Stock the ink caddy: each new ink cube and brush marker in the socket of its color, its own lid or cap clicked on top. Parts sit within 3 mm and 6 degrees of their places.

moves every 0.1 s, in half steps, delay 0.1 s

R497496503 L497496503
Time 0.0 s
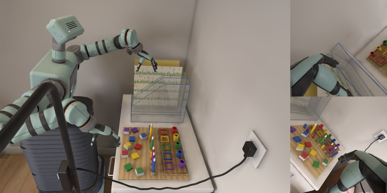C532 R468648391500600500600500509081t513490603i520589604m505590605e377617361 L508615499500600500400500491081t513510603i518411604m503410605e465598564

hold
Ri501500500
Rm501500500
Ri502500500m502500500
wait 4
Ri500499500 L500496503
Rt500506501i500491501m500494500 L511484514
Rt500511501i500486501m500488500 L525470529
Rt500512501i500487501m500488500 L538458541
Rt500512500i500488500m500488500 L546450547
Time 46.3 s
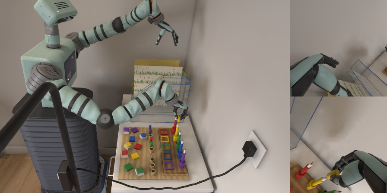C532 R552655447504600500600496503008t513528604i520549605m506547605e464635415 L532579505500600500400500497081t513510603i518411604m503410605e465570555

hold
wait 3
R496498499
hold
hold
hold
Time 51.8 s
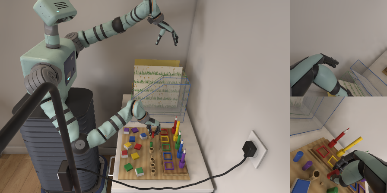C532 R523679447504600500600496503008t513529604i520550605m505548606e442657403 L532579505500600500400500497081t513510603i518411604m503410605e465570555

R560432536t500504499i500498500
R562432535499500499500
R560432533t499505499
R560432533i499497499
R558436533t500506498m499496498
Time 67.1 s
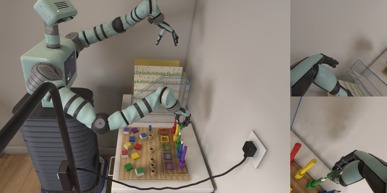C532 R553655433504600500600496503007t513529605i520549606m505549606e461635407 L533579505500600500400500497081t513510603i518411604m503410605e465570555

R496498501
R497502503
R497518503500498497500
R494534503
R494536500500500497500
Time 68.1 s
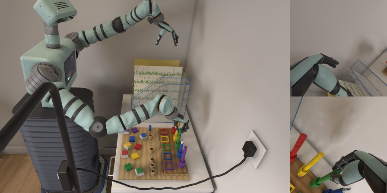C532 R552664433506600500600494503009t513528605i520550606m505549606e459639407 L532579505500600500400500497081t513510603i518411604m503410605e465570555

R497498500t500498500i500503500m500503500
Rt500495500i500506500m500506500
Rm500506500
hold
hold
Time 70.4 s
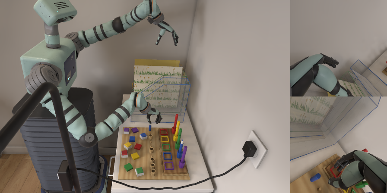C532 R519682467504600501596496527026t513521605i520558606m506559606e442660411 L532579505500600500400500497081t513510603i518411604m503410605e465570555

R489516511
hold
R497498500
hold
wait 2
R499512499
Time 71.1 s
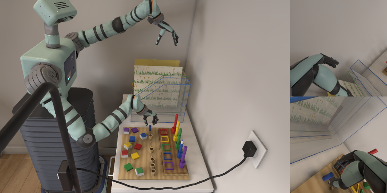C532 R517686469504600501596496528026t513521605i520558606m506559606e441661411 L532579505500600500400500497081t513510603i518411604m503410605e465570555

R499526499t500505500i500496500m500496500
R500526500t500507500i500494500m500494500
R500520500i500494500m500494500
R497510500t500506499i500493499m500493499
Rt500506499i500494499m500493499
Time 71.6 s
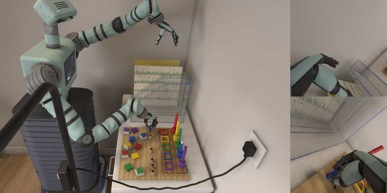C532 R517692469504600501596496528014t513527605i520552606m506553606e440662411 L533579505500600500400500497081t513510603i518411604m503410605e465570555

Rt500505500i500494500m500494500
Rt501500500i499500500m500499500
R499492501t501504498i499499499m500499498
R500466500t501506497i499498498m500498498e514488495
R503436494t500507498i499496499m500497499
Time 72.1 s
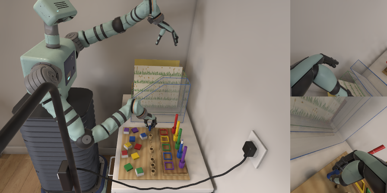C532 R517692469504600501596496528009t513528605i520550606m506549605e440662411 L532579505500600500400500497081t513510603i518411604m503410605e465570555

R519428471500502500500
R536430448500506500500
R548434431500510500500
R552440424500512500500
R553442423500512500500
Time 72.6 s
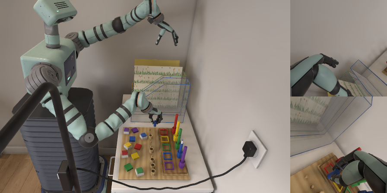C532 R526673456504600501597496523008t512529604i520549606m506549606e448652405 L532579505500600500400500497081t513510603i518411604m503410605e465570555

R552442424500512500500
R552442424499514499500
R552442424499514499500
R553446423500514500500
R553454420499514499500
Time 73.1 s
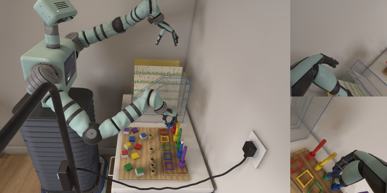C532 R542658434503600501599496511008t512529604i520549606m506549606e456640400 L532579505500600500400500497081t513510603i518411604m503410605e465570555

R549466427499512499500
R543480438499508499500
R525504462499504499500
R509522486
R499516499
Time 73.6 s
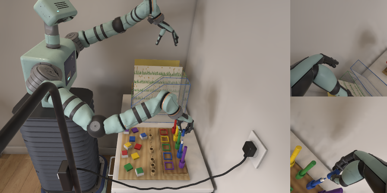C532 R553654418503600501600497503008t512529604i520549606m506549606e459633400 L533579505500600500400500497081t513510603i518411604m503410605e465570555

R496504501
hold
hold
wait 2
R497496503
R496496504
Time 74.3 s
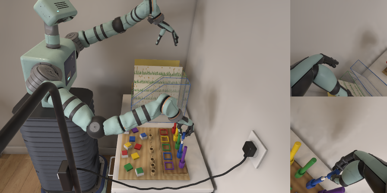C532 R553656418504600500600496503008t512529604i520549606m506549606e459633400 L533579505500600500400500497081t513510603i518411604m503410605e465570555

hold
R497496503
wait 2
R497516503500500497500
R497536503500500494500
R497536503501500496500
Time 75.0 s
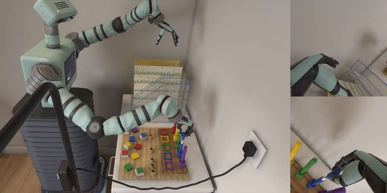C532 R553659418505600500600495503008t512529604i520549606m506549606e457636400 L532579505500600500400500497081t513510603i518411604m503410605e465570555

R497526503t501504499i500498499
R497512503t500501500i500499500m500499500
R496502501t500499500i500501500m500501500
Rt500499500i500501500m500502500
Rt500498500i500502500m500502500
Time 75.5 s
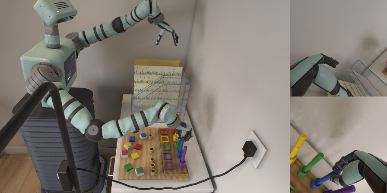C532 R553664418506600501600494503009t512528605i520550606m506549606e456638400 L532579505500600500400500497081t513510603i518411604m503410605e465570555

Rt500498500i500503500m500503500
R499496501t500495500i500506500m500506500
hold
Rt501497500
hold
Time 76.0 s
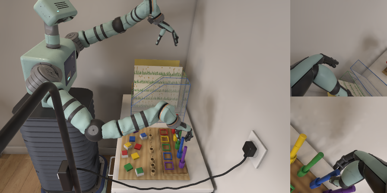C532 R553664418506600501600494503019t512523605i520555606m506555606e456638400 L533579505500600500400500497081t513510603i518411604m503410605e465570555

hold
hold
R494472500500502500500
R486450497500506500500t500498500i500502500m500502500
R462458487499518499500t500493500i500507500m500507500
R439480475500532500500t500490500i500510500m500510500
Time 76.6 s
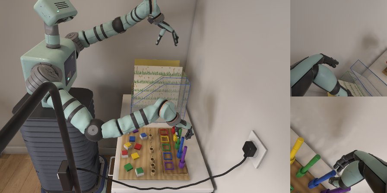C532 R551658417507600501600493499024t513521605i520558606m506558606e455638397 L533579505500600500400500497081t513510603i518411604m503410605e465570555

R427512468500546500500
R423538467499556501500
R427548468500560503500
R430548471500560503500
R431548472499560501500
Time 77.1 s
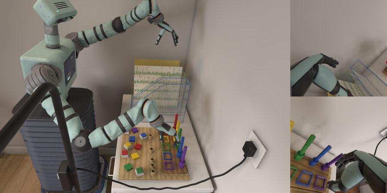C532 R531666408506600498588494453042t513512605i520567606m506567606e442651394 L532579505500600500400500497081t513510603i518411604m503410605e465570555

R431548472499560501500
R428550469500560503500
R424552468500560503500
R425550469499552501500
R434548472497542503500e460532522
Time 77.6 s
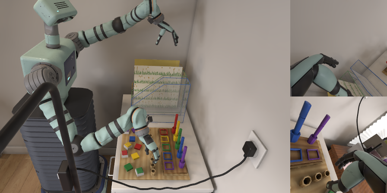C532 R512680399503600496549495413042t513512605i520567606m506567606e430665403 L532579505500600500400500497081t513510603i518411604m503410605e465570555

R452542480499528501500
R470532490499516501500
R486516497
hold
hold
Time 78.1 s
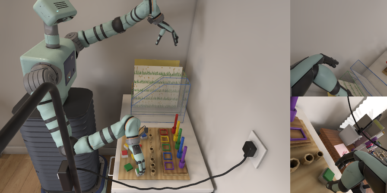C532 R503689395502600495533494406042t513512605i520567606m506567606e424668404 L532579505500600500400500497081t513510603i518411604m503410605e465570555

hold
R496510501
R496524501t500504500i500497500m499496500
R499524501501498499500t500506500i500495500m499494500
R499520501t500506500i500495500m500494500
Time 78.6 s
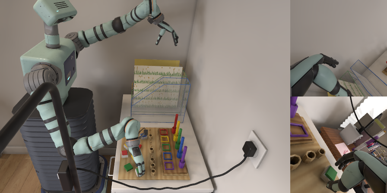C532 R503693395502600495533495406036t513515605i520564606m505564606e423668403 L532579505500600500400500497081t513510603i518411604m503410605e465570555

R499510501500500500500t500505500i500494500m500494500
Rt500504500i500494500m500494500
Rt500499500i500494500m500499500
Rt500503499i500498499m500498499
R497494503t501508498i499497499m500496498
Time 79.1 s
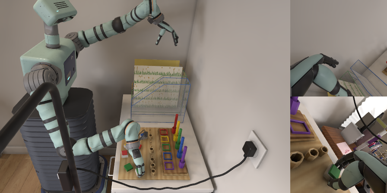C532 R503695395502600495533495406030t512517605i520559606m505559606e422668403 L532579505500600500400500497081t513510603i518411604m503410605e465570555

R503484506500496500500t501513497i499496499m500495498
R510470513500492500500i499495499m500495498
R525462529500480500500t501512498m500494498e526486495
R538464544500466500500t501511498e533478485
R545474551500454500500e531472475
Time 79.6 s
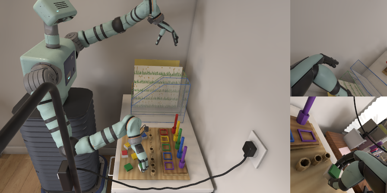C532 R508688401502600495548495412028t513519604i520559606m506559605e427666402 L532579505500600500400500497081t513510603i518411604m503410605e465570555

R549482553501446499500e530466468
R547488551501444499500e527464465
R543492550501442499500
R542494549501442499500
R543494547501442499500
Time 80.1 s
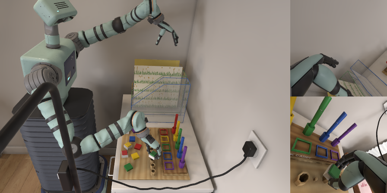C532 R522686415504600497586495448028t513519604i520559606m506559605e434657394 L532579505500600500400500497081t513510603i518411604m503410605e465570555

R546492550501440499500
R549492553503442500500
R547494551503450500500
R545496549501458499500
R532502536501472499500
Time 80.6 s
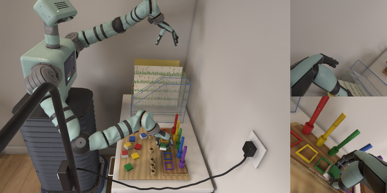C532 R535686428504600500600496496028t513519604i520559606m506559605e444649395 L533579505500600500400500497081t513510603i518411604m503410605e465570555

R517506523501484499500
R506502511
hold
R499498501
hold
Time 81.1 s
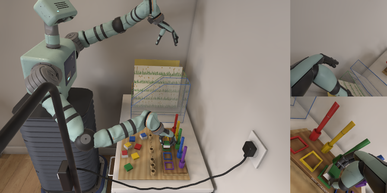C532 R538687431505600500600495503028t513519604i520559606m506559605e446648396 L532579505500600500400500497081t513510603i518411604m503410605e465570555

hold
R499504501503498500500
R500512500507498502500
R500514500
R497512500t500508498i500496499m500496499
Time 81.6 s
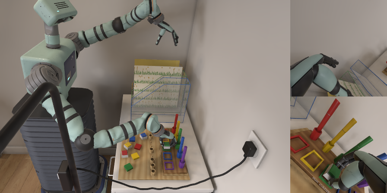C532 R538690431504600504600496503028t513519604i520559605m506559605e446649397 L532579505500600500400500497081t513510603i518411604m503410605e465570555

R496506501t500503500i500499500m500499500
Rt500500499i500501500m500501500
Rt500499500i500502500m500502500
Rt500499500i500502500m500502500
R499498501t500498500i500503500m500503500
Rt500497500
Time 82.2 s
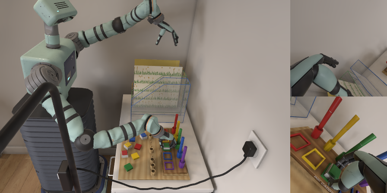C532 R538691431504600504600496503032t513517604i520561605m506561605e446649397 L533579505500600500400500497081t513510603i518411604m503410605e465570555

Ri500502500
hold
hold
R490478501500496500500t500501500i500501500m500501500
R477460503500492500500t500498500i500503500m500503500
R446466505499482499500i500503500m500504500
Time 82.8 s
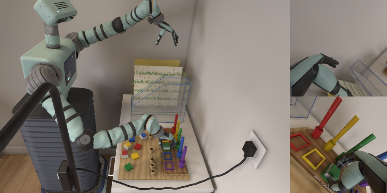C532 R537689431504600504600496505037t512514604i520564606m506564605e445649395 L533579505500600500400500497081t513510603i518411604m503410605e465570555

R415482505497470500500
R398492504497456500500
R391498506499446499500
R388500509500442500500
R390502507499444501500
